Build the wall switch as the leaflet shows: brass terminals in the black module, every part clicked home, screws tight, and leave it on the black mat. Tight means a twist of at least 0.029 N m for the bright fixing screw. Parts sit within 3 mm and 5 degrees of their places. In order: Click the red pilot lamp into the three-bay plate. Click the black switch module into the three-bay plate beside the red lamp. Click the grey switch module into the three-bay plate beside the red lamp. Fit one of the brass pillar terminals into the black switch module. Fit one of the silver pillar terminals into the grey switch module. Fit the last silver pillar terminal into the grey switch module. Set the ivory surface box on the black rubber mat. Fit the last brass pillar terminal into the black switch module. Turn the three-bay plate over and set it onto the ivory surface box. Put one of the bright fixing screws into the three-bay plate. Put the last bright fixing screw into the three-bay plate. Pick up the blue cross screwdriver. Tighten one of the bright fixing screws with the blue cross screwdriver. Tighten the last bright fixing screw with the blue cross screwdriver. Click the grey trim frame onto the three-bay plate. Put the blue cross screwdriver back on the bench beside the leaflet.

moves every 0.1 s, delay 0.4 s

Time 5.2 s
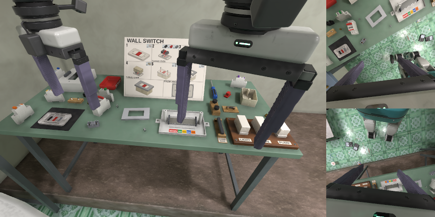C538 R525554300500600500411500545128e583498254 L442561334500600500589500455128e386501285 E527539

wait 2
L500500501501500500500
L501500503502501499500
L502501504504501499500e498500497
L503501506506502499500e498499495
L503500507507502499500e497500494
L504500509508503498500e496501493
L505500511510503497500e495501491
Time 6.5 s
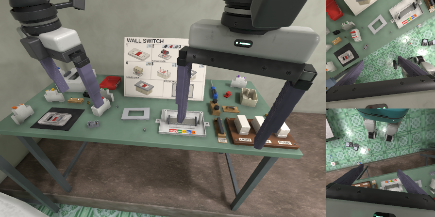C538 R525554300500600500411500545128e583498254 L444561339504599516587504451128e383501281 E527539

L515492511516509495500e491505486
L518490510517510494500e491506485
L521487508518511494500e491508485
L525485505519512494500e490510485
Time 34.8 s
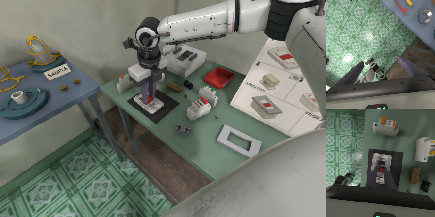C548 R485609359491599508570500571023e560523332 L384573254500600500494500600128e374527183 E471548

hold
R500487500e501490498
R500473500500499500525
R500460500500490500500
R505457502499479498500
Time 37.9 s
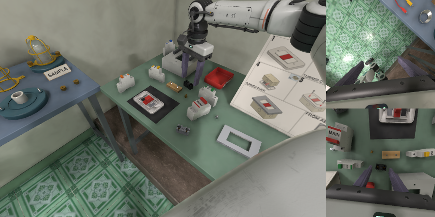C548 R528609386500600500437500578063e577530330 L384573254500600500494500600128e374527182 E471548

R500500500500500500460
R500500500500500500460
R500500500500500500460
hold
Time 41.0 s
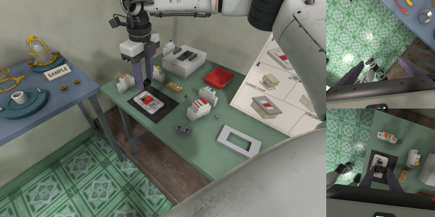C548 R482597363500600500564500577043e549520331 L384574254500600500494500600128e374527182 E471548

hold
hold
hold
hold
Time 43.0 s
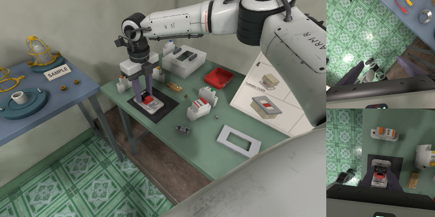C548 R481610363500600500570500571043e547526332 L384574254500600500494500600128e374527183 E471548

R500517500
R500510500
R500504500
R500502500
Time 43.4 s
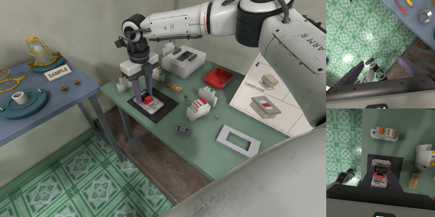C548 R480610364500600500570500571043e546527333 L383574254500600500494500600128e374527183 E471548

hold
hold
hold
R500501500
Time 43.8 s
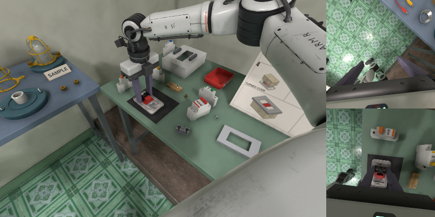C548 R481610363500600500570500571043e547526332 L384574254500600500494500600128e374527183 E471548

R500500500500500500515
hold
hold
hold
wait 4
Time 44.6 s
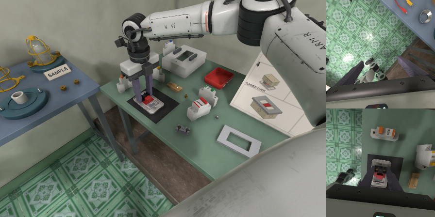C548 R481610363500600500570500571054e548526332 L384574254500600500494500600128e374527182 E471548

R499486500
R500471500e502482497
R501457499
R504453497
R516462489
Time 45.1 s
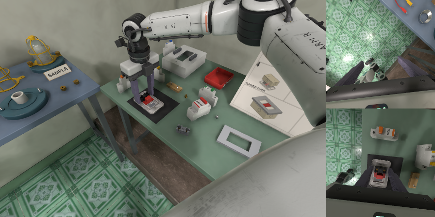C548 R481608363500600500570500571058e548525332 L384574254500600500494500600128e374527182 E471548

R528476481
R531489480
R525497484
R514501491
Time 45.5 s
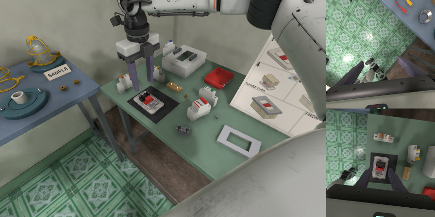C548 R484590361500600501570500571058e553515330 L384574254500600500494500600128e374527182 E471548

hold
hold
R500500499
hold
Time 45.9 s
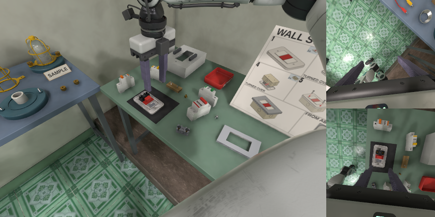C548 R494587354499600501570500571058e565513329 L384574254500600500494500600128e374527182 E471548

R500500500
B500500495
B500500487
B500500477
B500500469
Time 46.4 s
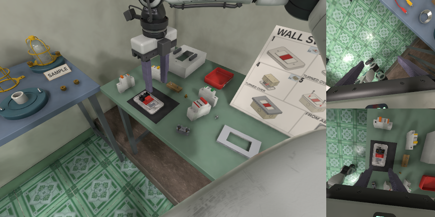C548 R494587354500600500570500571058e565513329 L384574254500600500494500600128e374527182 E471548

R501500500500501500500 L501500501 B500500460
R501500500 B500500452
L500500501 B500500445
B500500439
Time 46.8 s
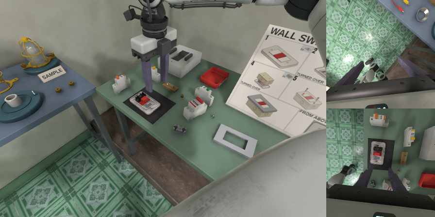C548 R494587354500600500570500571058e567513328 L384574254500600500494500600128e374527184 E471548

R501500500 B500500433
B500500428
L501500500 B500500424
B500500422
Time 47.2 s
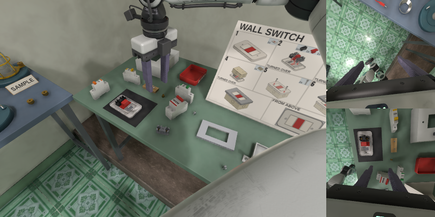C548 R494587354500600500571500571058e568513327 L384574254500600500494500600128e373527186 E471548

B500500420
B500500420
L500500501 B500500420
B500500422
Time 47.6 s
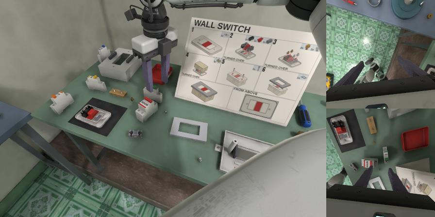C548 R495587354500600500571500571058e569513327 L384574254500600500494500600128e373527187 E471548

L500500500 B500500425
B500500429
R500500500 B500500434
B500500440
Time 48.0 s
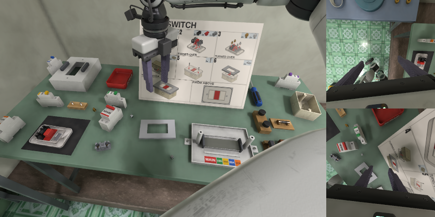C548 R495587354500600500571500571058e566513329 L384574254500600499494501600128e374527183 E471548

B500500446
L500500499 B500500453
B500500461
R499500500 L499500499 B500500470
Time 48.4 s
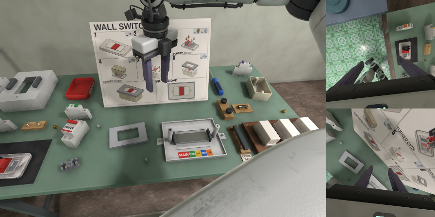C548 R495587354500600500571500571058e568513328 L384574254500600499494501600128e373527186 E471548

B500500479
B500500488
R499500499 L500500499
hold
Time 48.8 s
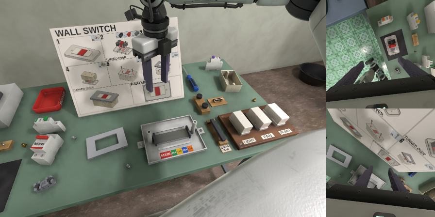C548 R495587354500600500571500571058e566513328 L384574254500600499494500600128e374527184 E471548

hold
hold
hold
L512506509500508500460
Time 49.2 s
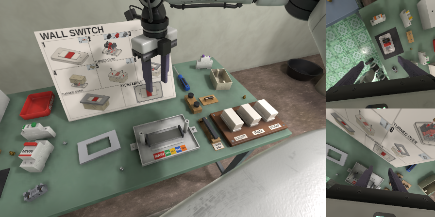C548 R494587354500600500571500571058e565513329 L384574254500600500494500600128e374527182 E471548

L525512518500516500460
L536517526500523500460
L542520532500528500500
L546522535500530500500
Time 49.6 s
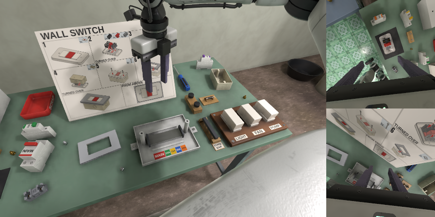C548 R494587354500600500571500571058e565513329 L387576257500600500502500600128e374527184 E471548

L546524534501531499460e504498548
L539531528501532499475
L528538521501531499500
L515538511501525499500
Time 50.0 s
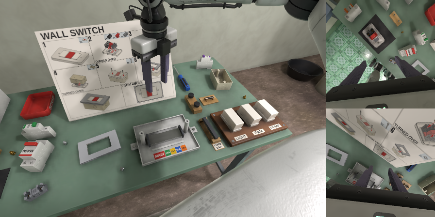C548 R494587354500600500571500571058e565513329 L403583268499600499538501593088e373526201 E471548

L505532504501518499500
L500519500501510500500
L499506500
hold
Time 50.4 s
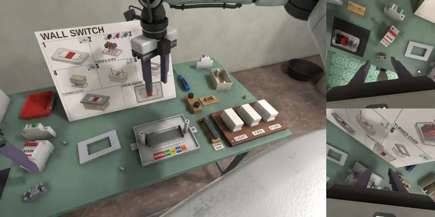C548 R494587354500600500571500571058e565513329 L416600278500600499576500565063e375530215 E471548

L500500500
hold
hold
hold
hold
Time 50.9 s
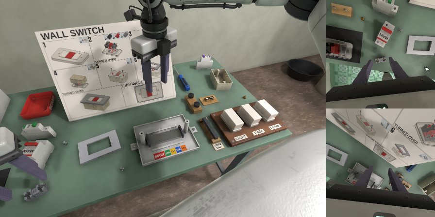C548 R494587354500600500571500571058e565513329 L416603278500600500580500560063e375533215 E471548

L501510498
L503520497500499500500
L502523497
L501520499
L500512500
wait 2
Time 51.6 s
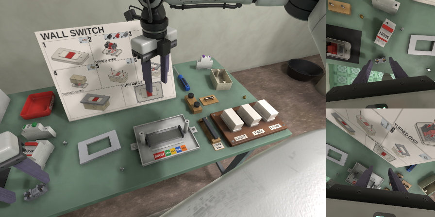C548 R494587354500600500571500571058e565513329 L417609277500600500579500561063e375536215 E471548

L500500500500500500460
L500500500500500500460
L500500500500500500460
L500500500500500500460
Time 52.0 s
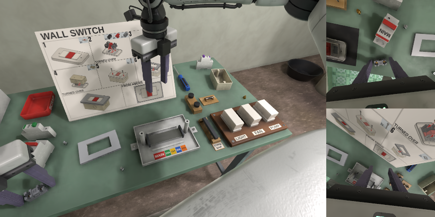C548 R494587354500600500571500571058e565513329 L417613277500600500579500561063e375537215 E471548

L500500500500500500490
L500500500500500500490
L500500500500500500490
hold
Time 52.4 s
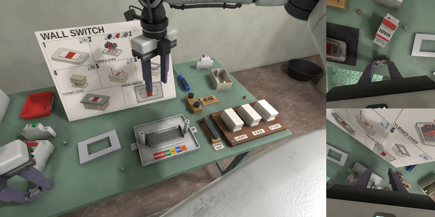C548 R494587354500600500571500571058e565513329 L417613277500600500579500561043e375537215 E471548

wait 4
E507500
E529500
E561500
E594500
E620500
E633500
E631500
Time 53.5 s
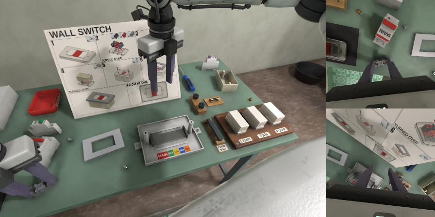C548 R513587353500600500581500559058e579513318 L425613289500600500588500548043e374537235 E480548

E615500
E586500
E551500
hold
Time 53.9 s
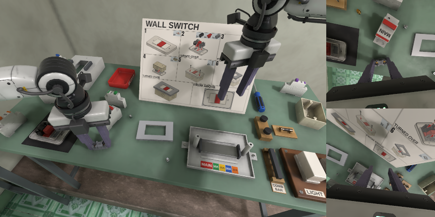C548 R570587333500600500599500514058e611513270 L462613318500600500600500501043e391537294 E508548

hold
hold
hold
hold
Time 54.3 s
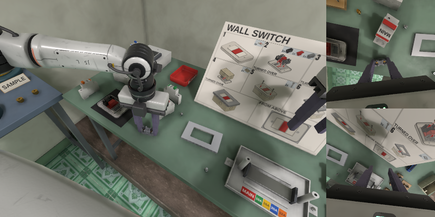C548 R597587308500600500599500484058e618513236 L489613325500600500596500472043e414537323 E525548

hold
Re500501500 L500486500e499491500
L500472500500498500500e498483499
L499459500500489500500e497481498
L497454502499480500500
L488460510499474500500
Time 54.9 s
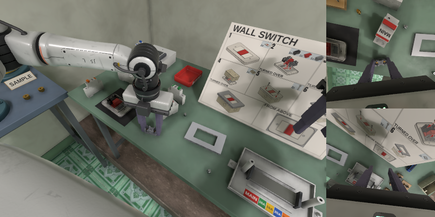C548 R597587307500600500599500483058e618513235 L490613325500600500596500471043e415536324 E525548

L477471520500471501500
L467485528500471501500
L461495535500472500500
L457501537500472500500
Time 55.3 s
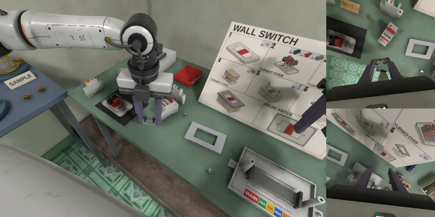C548 R597587307500600500599500483058e618513235 L489594326501600500600499491043e412528322 E525548

L458503536500472500500
L465512530500472501500e484503489
L473522523501472501500
L485526514501477501500
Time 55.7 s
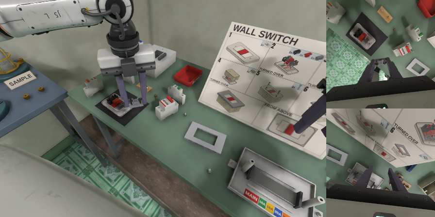C548 R597587307500600500599500483058e618513235 L473589339501600500594500535043e400529316 E525548

L494526505500483500500
L499516501501491500500
L500505500
hold
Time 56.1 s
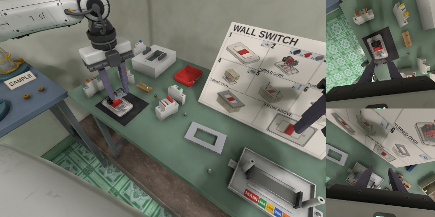C548 R597587307500600500599500483058e618513235 L459595351500600500571500570043e395531312 E525548

hold
hold
hold
hold
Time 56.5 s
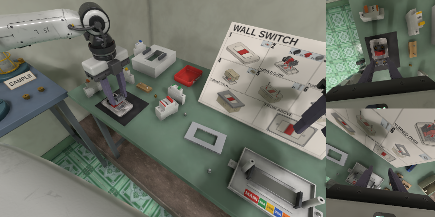C548 R597587307500600500599500483058e618513235 L459601352500600500562500578043e395533312 E525548

L500510501
L499518502
L499518502
L499513501
L500510500
L500509500
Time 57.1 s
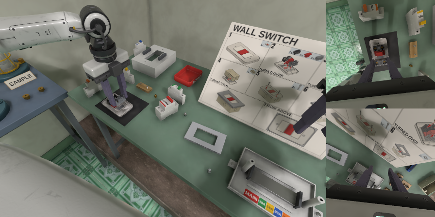C548 R597587307500600500599500483058e618513235 L458605352500600500563500578043e395534312 E525548

hold
hold
L500502500
hold
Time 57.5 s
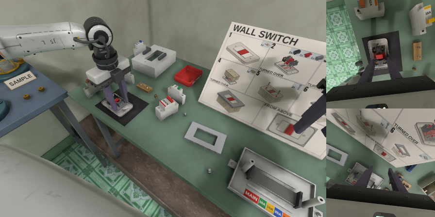C548 R597587307500600500599500483058e618513235 L458610352500600500563500578043e395535312 E525548

L500503500
L500507500
L500512500
L500516500
L500519500
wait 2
L499511500
